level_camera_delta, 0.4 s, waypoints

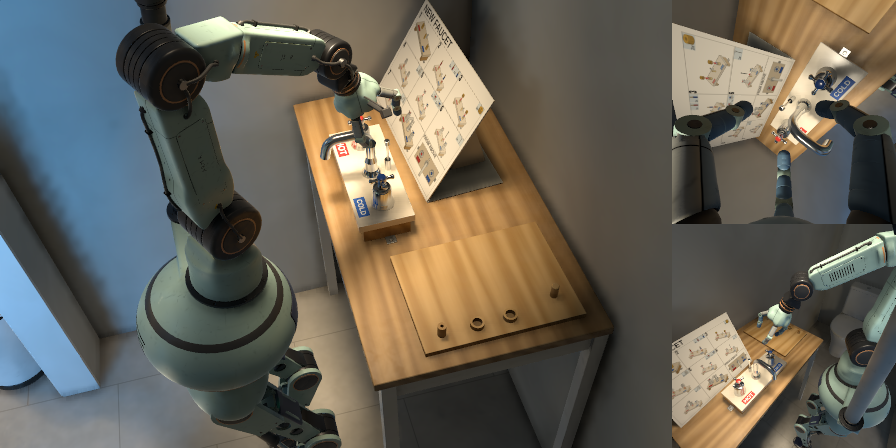R -11 1041 1192, 32 90 28, -91 38 -15, 80, tips 0 -48 146, 42 24 146, -41 24 147. Base. Camera 1323, -7 75 66, 100 9 0

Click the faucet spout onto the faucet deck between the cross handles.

done
